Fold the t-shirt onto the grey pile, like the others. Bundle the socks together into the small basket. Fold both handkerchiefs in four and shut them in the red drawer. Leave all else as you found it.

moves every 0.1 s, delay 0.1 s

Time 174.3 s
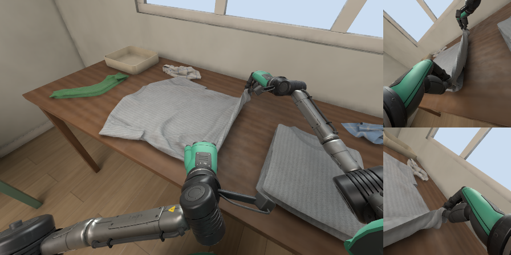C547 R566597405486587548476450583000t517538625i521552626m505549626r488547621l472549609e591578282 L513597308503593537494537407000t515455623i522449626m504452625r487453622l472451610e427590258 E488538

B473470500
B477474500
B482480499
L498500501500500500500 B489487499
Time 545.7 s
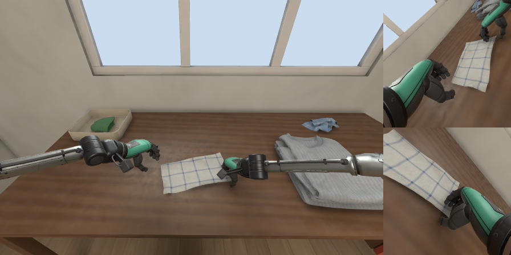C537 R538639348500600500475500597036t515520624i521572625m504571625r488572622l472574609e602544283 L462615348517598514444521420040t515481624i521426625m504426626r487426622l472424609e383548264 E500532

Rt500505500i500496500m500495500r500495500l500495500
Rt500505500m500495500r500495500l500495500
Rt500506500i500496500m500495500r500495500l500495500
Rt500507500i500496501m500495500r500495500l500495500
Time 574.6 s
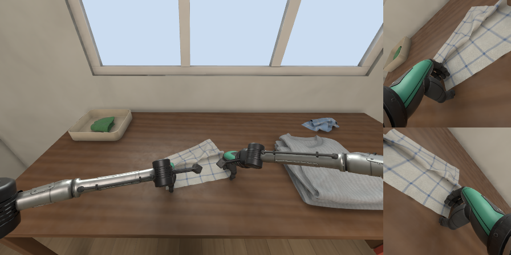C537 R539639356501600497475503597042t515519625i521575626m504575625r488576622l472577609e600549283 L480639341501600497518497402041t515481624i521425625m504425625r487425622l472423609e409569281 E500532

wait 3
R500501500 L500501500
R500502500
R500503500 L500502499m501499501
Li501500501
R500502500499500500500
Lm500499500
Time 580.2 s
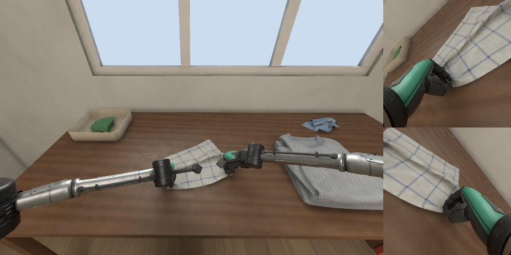C537 R539639356501600496475504597000t516546621i521555624m504555624r488553622l473555609e600549283 L480639341501600497518497402000t516460623i521446625m504446625r487450622l472448609e409569281 E500532

R500496499 L500496500501501499500
R500491499501501501500t501506498i500495498m500499500r500499500 L500491501
R500485498502502502500 L499486502502501499500
R501482498503502502500 L499482501503502499500
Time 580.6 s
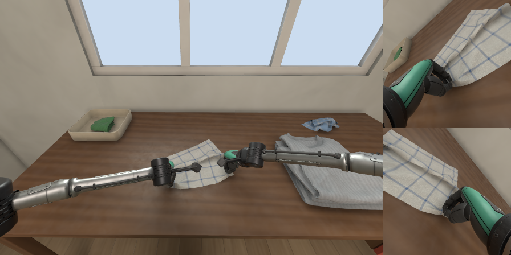C537 R539637355500600497476503597000t515546621i521555625m504555624r488553622l473555609e601548283 L480636342502600498517498401000t516460623i521446625m504446625r487451622l472448609e408568281 E500532

R501480498503501502500l500499500 L499481501504502499500
R500483498502501502500t500496503i500497501m500497501r500495500l500495500 L499485501
R500492499501501501500 L500492501
Rt500498502i500495500m500497501r500499500l500499500 L500498501
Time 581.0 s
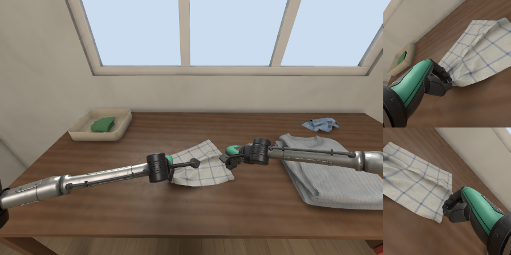C537 R539629355497600501478498598000t515544623i521555626m504554625r488550622l472552609e605546280 L480629343503600502515502401000t516460623i521446625m504446625r487451622l472448609e405566280 E500532

Rt501503499m500499499l500502500
Rt501510497i499493498m500498499
Rt501505498i500496498m500499499
Rt501503499m500499500
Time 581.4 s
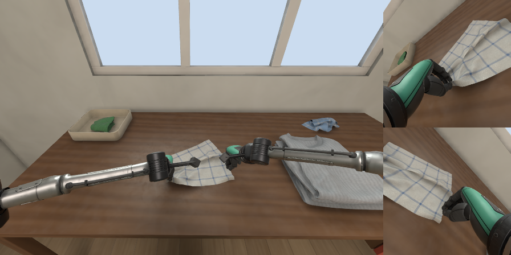C537 R539629355497600501478498598000t515544624i521553626m504552625r488550622l473553609e605546279 L480629343503600502515501401000t516460623i521446625m504446625r487451622l472448609e405566280 E500532

Rt501503499
Ri499497499
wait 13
Rt500503499
Ri500497499
hold
Rt501498500i500501500m500504500r499505500l499504501
R499501500t500485501i500514501m500513501r500511500l498513501
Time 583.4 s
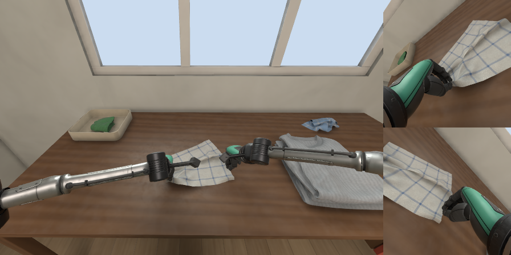C537 R539629355497600501478498598000t514543624i521553626m504552625r488551622l472553609e605546280 L480629343503600502515501401000t516460623i521446625m504446625r487451622l472448609e405566280 E500532

R499502501499501499500t500476501i501521500m500523501r500521500l500522500
R499503501499502499500t500477500i500517499m500518500r500522500
R499503501499502499500i500512499m500513500l501511499
R498503500499501499500l501507499
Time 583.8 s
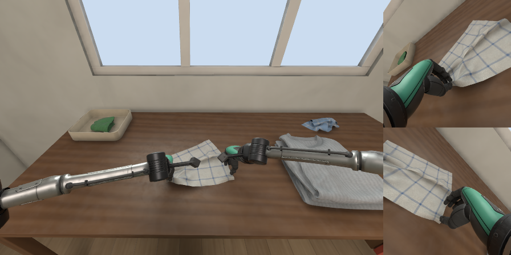C537 R539631355498600500480500598037t515520625i521572626m504573626r487573622l472574610e604547280 L480629343503600502515501401000t516460623i521446625m504446625r487451622l472448609e405566280 E500532

R498503500499501499500
R499503501499501499500
R499503501499501499500
R499502500499501499500
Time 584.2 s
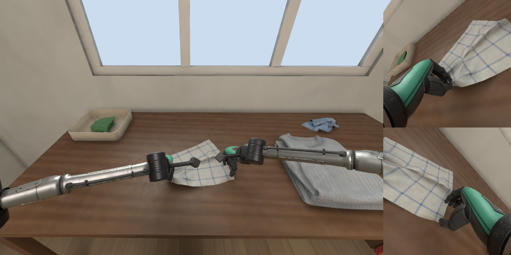C537 R538632356500600499482501598045t515517624i521576625m504577626r487577622l473579609e603547282 L480629343503600502515501401000t516460623i521446625m504446625r487451622l472448609e405566280 E500532

R499501500
hold
hold
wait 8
R500506500
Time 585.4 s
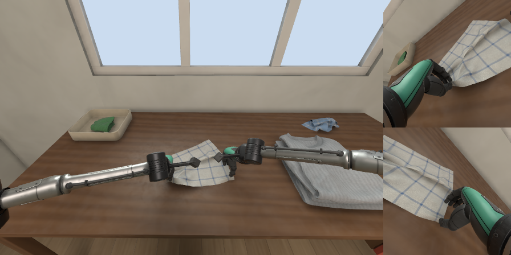C537 R538632356500600498482502598045t515517624i521576625m504577626r487577622l473579609e602548282 L480629343503600502515501401000t516460623i521446625m504446625r487451622l472448609e405566280 E500532

R500511499
R500509499
hold
hold
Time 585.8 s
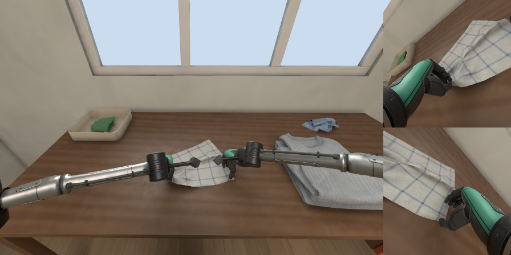C537 R538636355501600498482502598045t515517624i521576625m504577626r487577622l473579609e601549282 L480629343503600502515501401000t516460623i521446625m504446625r487451622l472448609e405566280 E500532

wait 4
R500500500
R500502500
R500504500
R500505500
R500504500
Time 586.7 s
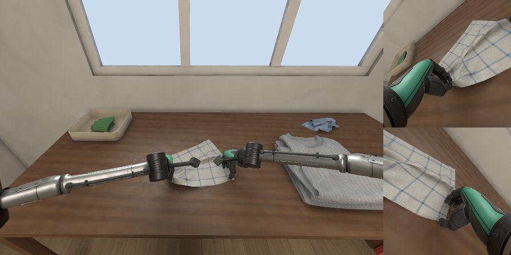C537 R538637355500600498482502598045t515517624i521576625m504577626r487577622l473579609e601550283 L480629343503600502515501401000t516460623i521446625m504446625r487451622l472448609e405566280 E500532

R500504500
R500504500
R500504500
R500504500
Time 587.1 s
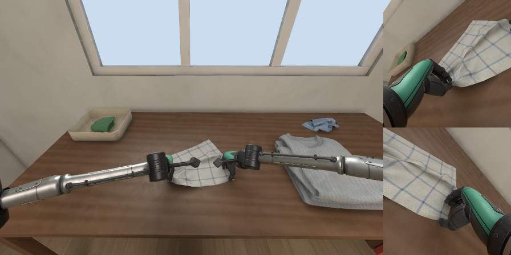C537 R538639355500600498482502598045t515517624i521576625m504577626r487577622l473579609e600551283 L480629343503600502515501401000t516460623i521446625m504446625r487451622l472448609e405566280 E500532

hold
R500499499m500501500
hold
R500500500
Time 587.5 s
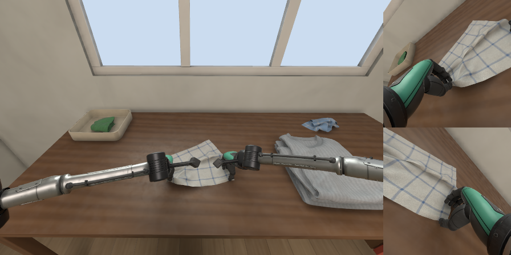C537 R538639356501600498482502598045t515517624i521576625m504577625r487577622l473579609e600551283 L480629343503600502515501401000t516460623i521446625m504446625r487451622l472448609e405566280 E500532

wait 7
R500501500
R500502500
R500503499
hold
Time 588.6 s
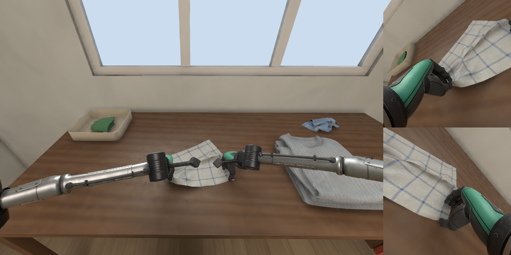C537 R538639356500600498482502598045t515517624i521576625m504577625r487577622l473579609e600551283 L480629343503600502515501401000t516459623i521446625m504446625r487451622l472448609e405566280 E500532

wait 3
Ri500501500
hold
Rm500500501
Rt500506500i500495500m500495500r500494500l500493500
Rt500511500i500489500m500489500r500488500l500488500
Rt500512500i500488500m500488500r500487500l500487500
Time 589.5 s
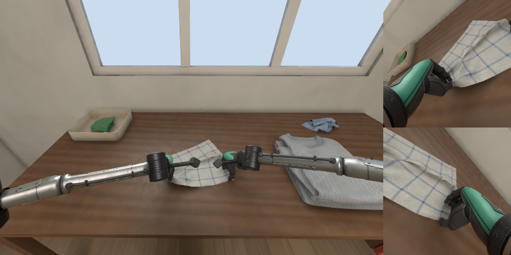C537 R538639356500600499482501598040t515519624i521575625m504574625r487574622l473576609e600551283 L480629343503600502515501401000t516459623i521446625m504446625r487451622l472448609e405566280 E500532

Rt500510500i500488500m500489500r500494500l500495500
Rt500502500i500498500m500499500r500496499l500496500
Rt501507498i500496499m500498499r500495500l500495500
R500504499t501513496i500493498m500497499r500494500l500494500
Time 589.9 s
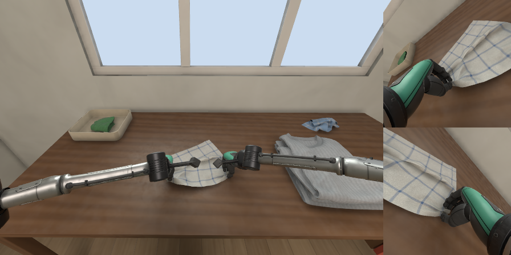C537 R538639356500600499482501598019t515529624i521564625m504564625r487564622l472566609e600551283 L480629343503600502515501401000t516459623i521446625m504446625r487451622l472448609e405566280 E500532

hold
hold
Rt501505499i500496499m500498500r500499500l500498500
Rm500498500r500499500
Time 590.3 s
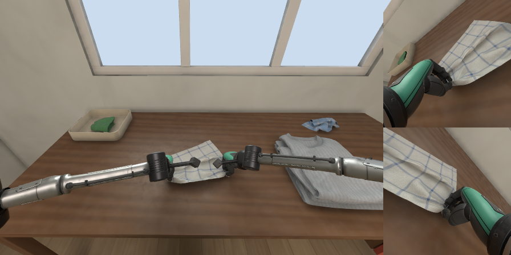C537 R538639356500600498482502598003t516541621i521558624m504560624r487558622l472561609e600552283 L480629343503600502515501401000t516459623i521446625m504446625r487451622l472448609e405566280 E500532

Rt500503499i499496499r500498500l500498500
Rm500499500l500498500
Rt500501500m500499500r500498500
R501503499t500500501i500499500
Rt500499501
Rt500498501m500500501r500499500l500499500
Rt500497501i500501501m500501501
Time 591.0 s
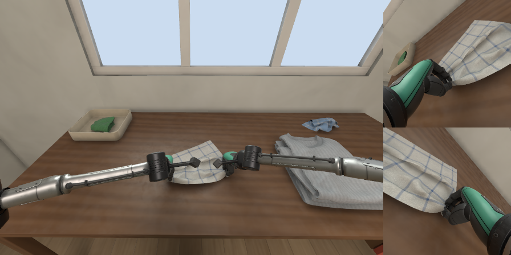C537 R538640356500600498482502598001t516541622i520556624m504557624r487556622l472558609e600552283 L480629343503600502515501401000t516459623i521446625m504446625r487451622l472448609e405566280 E500532

Rt500496501
Rt500496501r500499500l500499500
hold
Rt500497501i500502501
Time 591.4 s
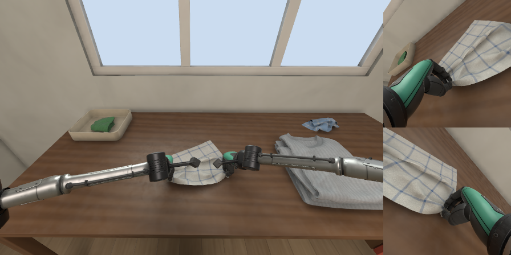C537 R538639356500600498482502598004t516538623i520556624m504557624r487555622l472557609e600552283 L480629343503600502515501401000t516459623i521446625m504446625r487451622l472448609e405566280 E500532

Rm500501501
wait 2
R500500500t500502500i501500500
R501500499t500507499i500498500m500499500
Rt501511496i500495498m500497499r500499500
Rt501510496i500495498l500499500
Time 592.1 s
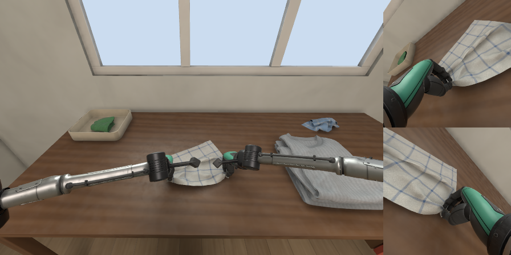C537 R538639356500600498482502598004t516538623i521556624m504558625r487554622l472556609e600551283 L480629343503600502515501401000t516459623i521446625m504446625r487451622l472448609e405566280 E500532

Rt501508497i500495498m500497499r500498500l500498500
hold
hold
hold
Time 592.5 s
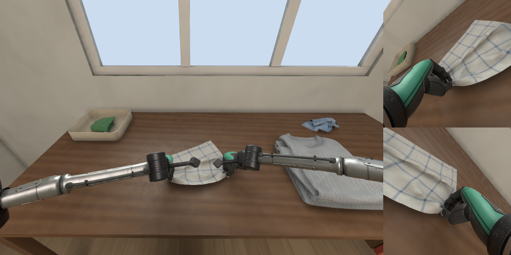C537 R538639355501600498482502598000t516541622i521556624m504556624r487552622l472554609e600551283 L480629343503600502515501401000t516459623i521446625m504446625r487451622l472448609e405566280 E500532

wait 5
R500496499501500501500 L500498500
R500491498 L500496501
R501485498502501501500 L500493502501500500500
R501481498502501502500 L500492502
R501480497502500502500 L500491502501501500500
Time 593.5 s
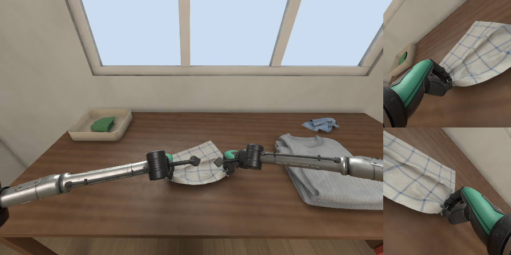C537 R538636355499600500483500598000t516541622i521556624m504556624r487552622l472554609e602550281 L480628343503600502515502401000t516459623i521446625m504446625r487451622l472448609e405566280 E500532

R501480497502500502500 L500491502501501500500
R501483498 L500493501
R501489499501500501500 L499495501
R500495499
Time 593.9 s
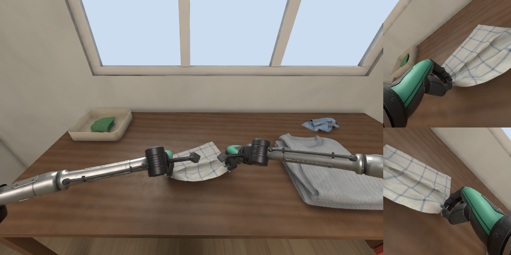C537 R538628354497600503483497599000t516541622i521556624m504556624r487552622l472554609e606548279 L480624344503600504514503401000t516459623i521446625m504446625r487451622l472448609e404565281 E500532

hold
R500499500
hold
R500498500 L500499500501500500500
R500493500501500501500 L500493502502501499500
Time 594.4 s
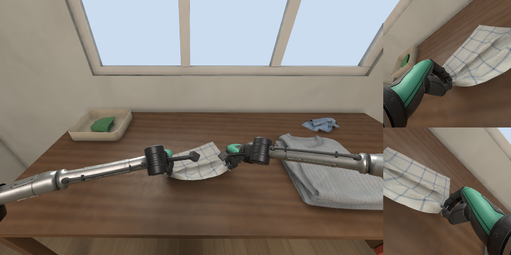C537 R538626354496600503483496598000t516541622i521556624m504556624r487552622l472554609e607547278 L479624344503600504514503401000t516459623i521446625m504446625r487451622l472448609e404564281 E500532

R501485499502500502500e505492496 L500485503503502499500
R501476498504499502500 L500476505504504499500
R501470497505499503500 L499470505505505498500
R501468497505499503500 L498468504506505498500
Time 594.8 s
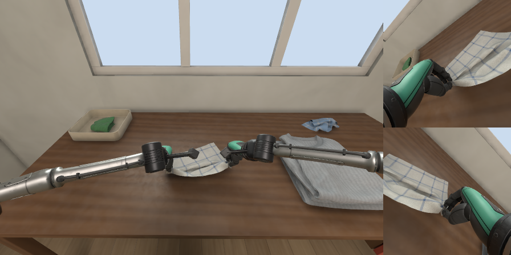C537 R538620354494600506483493598000t516541622i521556624m504556624r487552622l472554609e609545276 L480618346504600508511507401000t516459623i521446625m504446625r487451622l472448609e403562280 E500532

R501467496505500503500 L499467503506505498500e488487496
R501468496505500503500 L499468502506505498500e489486496
R501469496505499503500 L499469501506505498500e489488495
R500469495505499503500 L499469499506505498500e489489494
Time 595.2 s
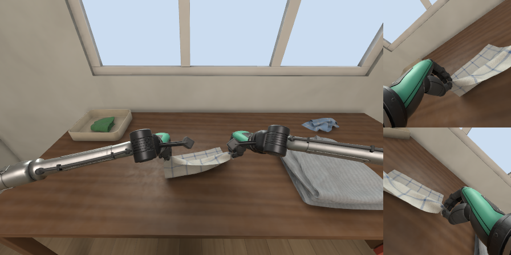C537 R539607353489598514483484597000t516541622i521556624m504556624r487552622l472554609e614541271 L479604348508598516504516401000t516459623i521446625m504446625r487451622l472448609e398557278 E500532

R500469494504500503500 L499469498505505498500
R500468492504501502500 L499469497504505498500
R500470490503501502500 L499469495503505498500
R500470488503500502500 L499470492503505499500
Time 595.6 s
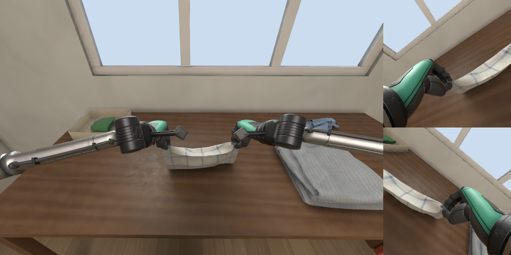C537 R539593350485597521484477596000t516541622i521556624m504556624r487552622l472554609e618538265 L479590348512596523497524403000t516459623i521446625m504446625r487451622l472448609e394553276 E500532

R500470486503500502500e507490487 L500470491503505499500
R500471484503501502500 L500470489503505499500
R499472484503501501500 L499472488503505498500
R499477486502501501500 L499477489503504499500
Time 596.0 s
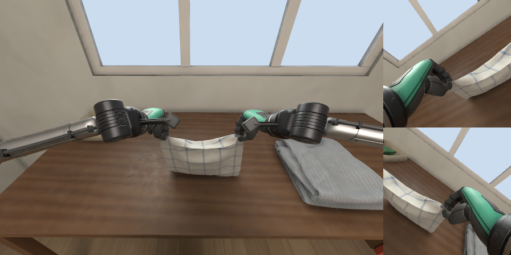C537 R539580345483595526486472595000t516541622i521556624m504556624r487552622l472554609e621535260 L479577344516595526490528405000t516459623i521446625m504446625r487451622l472448609e390548273 E500532

R500484490501500501500 L499484492502502499500
R500492495 L500491496
R500497499500500500500 Le498495499
hold
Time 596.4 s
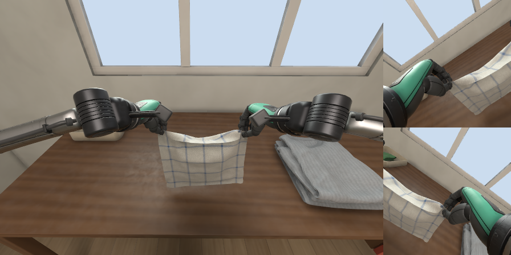C537 R539572341482594528486469594000t516541622i521556624m504556624r487552622l472554609e623534256 L478570341519594529487532406000t516459623i521446625m504446625r487451622l472448609e388546271 E500532

hold
hold
hold
hold
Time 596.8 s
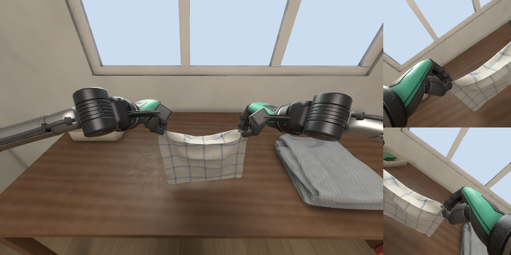C537 R538572341482594528486469594000t516541622i521556624m504556624r487552622l472554609e622534256 L478570340519594529487531406000t516459623i521446625m504446625r487451622l472448609e387545270 E500532

hold
hold
hold
hold
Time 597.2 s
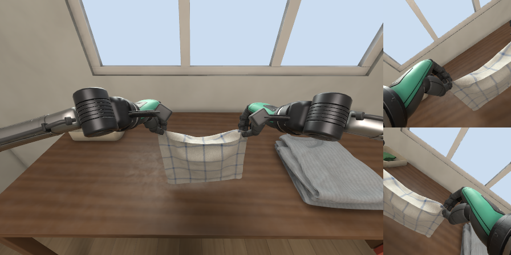C537 R538572341482594528486469594000t516541622i521556624m504556624r487552622l472554609e622534256 L478570340519594529487531406000t516459623i521446625m504446625r487451622l472448609e387545270 E500532

hold
hold
hold
hold
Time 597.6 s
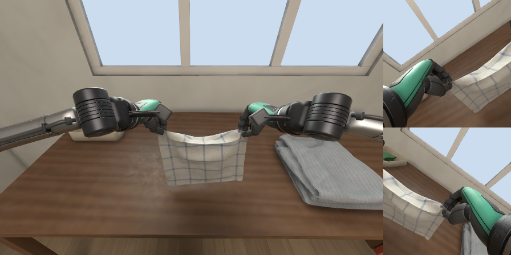C537 R538572341482594528486469594000t516541622i521556624m504556624r487552622l472554609e622534256 L478570340519594529487531406000t516459623i521446625m504446625r487451622l472448609e387545270 E500532

hold
hold
hold
hold
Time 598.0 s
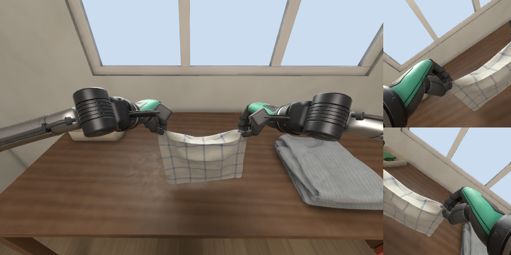C537 R538572341482594528486469594000t516541622i521556624m504556624r487552622l472554609e622534256 L478570340519594529487531406000t516459623i521446625m504446625r487451622l472448609e387545270 E500532

hold
hold
hold
hold
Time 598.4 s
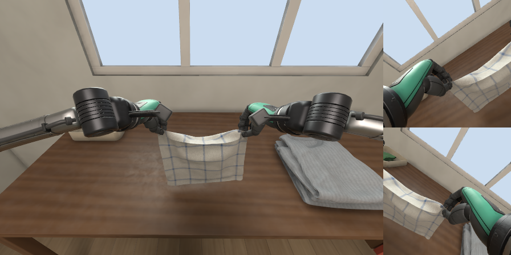C537 R538572341482594528486469594000t516541622i521556624m504556624r487552622l472554609e622534256 L478570340519594529487531406000t516459623i521446625m504446625r487451622l472448609e387545270 E500532

hold
hold
hold
hold
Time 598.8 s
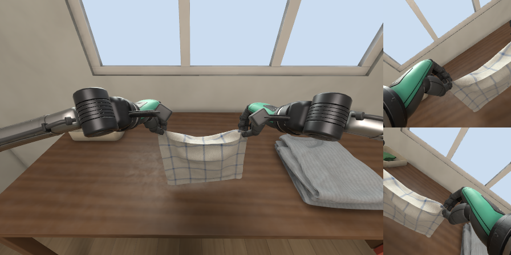C537 R538572341482594528486469594000t516541622i521556624m504556624r487552622l472554609e622534256 L478570340519594529487531406000t516459623i521446625m504446625r487451622l472448609e387545270 E500532

hold
hold
hold
hold
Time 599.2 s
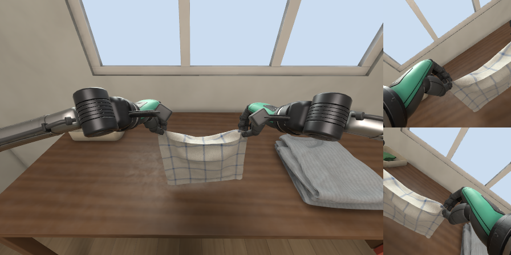C537 R538572341482594528486469594000t516541622i521556624m504556624r487552622l472554609e622534256 L478570340519594529487531406000t516459623i521446625m504446625r487451622l472448609e387545270 E500532

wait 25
R501505499501500500500 L500505501501501500500
R501511500502500500500 L499512503
R501517501503500500500 L498519505502500501500
R501521503503500500500 L498523508
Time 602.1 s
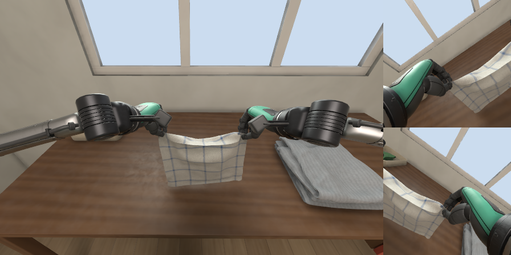C537 R539576341482594530486468594000t516541622i521556624m504556624r487552622l472554609e623535256 L478573342519594530487532406000t516459623i521446625m504446625r487451622l472448609e387546270 E500532

R501522507 L499524512501500500500
R501522511 L499523514
R500521514 L499522516
R500521518 L500521518
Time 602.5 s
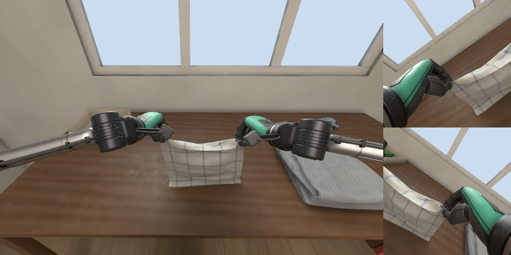C537 R539585344482593532486466593000t516541622i521556624m504556624r487552622l472554609e622538257 L478584347518593531487534407000t516459623i521446625m504446625r487451622l472448609e388550270 E500532

R500521521e492503515 L500520519
R501520522 L500520519
R500518522 L500519520501500500500
R500519521 L499519520
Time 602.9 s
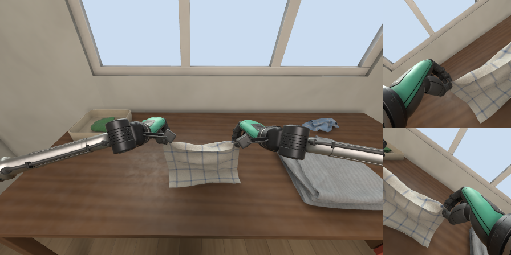C537 R539595353482593531486466593000t516541622i521556624m504556624r487552622l472554609e619540264 L478593355518593531486534407000t516459623i521446625m504446625r487451622l472448609e391554273 E500532

R500518521 L499518520e509505508
R500517520 L500517520
R500517520 L500516521
R501516521 L500516522
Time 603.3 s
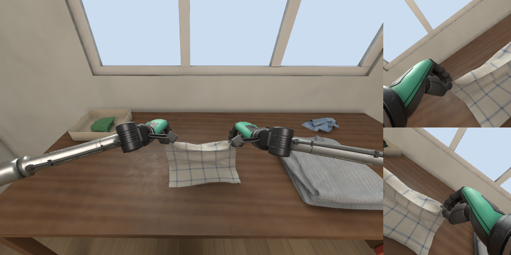C537 R539602362482593531486466593000t516541622i521556624m504556624r487552622l472554609e614543269 L478601364518593531486534407000t516459623i521446625m504446625r487451622l472448609e395557276 E500532

R501516522 L500516522
R500516522e487505514 L500516522
R500515523e486505514 L499515522
R500514523e486507513 L499515522
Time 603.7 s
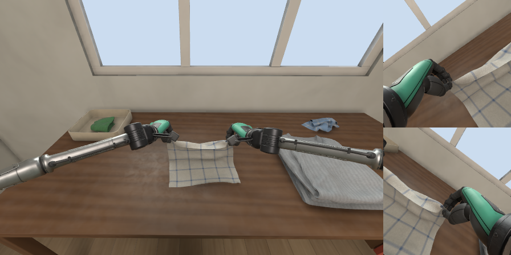C537 R539610372482593531486466593000t516541622i521556624m504556624r487552622l472554609e609546275 L478608374518593531486534407000t516459623i521446625m504446625r487451622l472448609e400560279 E500532

R500514522e485507513 L500514522
R500514522e484506513 L500514523
R500513523e483506513 L500512524
R500514523e482507513 L500513523
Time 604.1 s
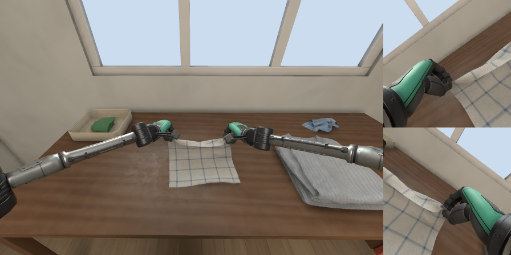C537 R539616382482593531486466593000t516541622i521556624m504556624r487552622l472554609e602549282 L478615384518593531486534407000t516459623i521446625m504446625r487451622l472448609e407562284 E500532

R501513524 L500513523
R501511524 L500512523
R500509519 L500509520
R500506513 L499505514
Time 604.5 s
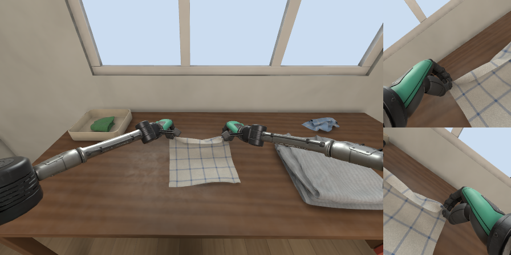C537 R539622392482593531486466593000t516541622i521556624m504556624r487552622l472554609e594551287 L478620394518593531486534407000t516459623i521446625m504446625r487451622l472448609e416563288 E500532

R500503507 L499502507
hold
hold
hold
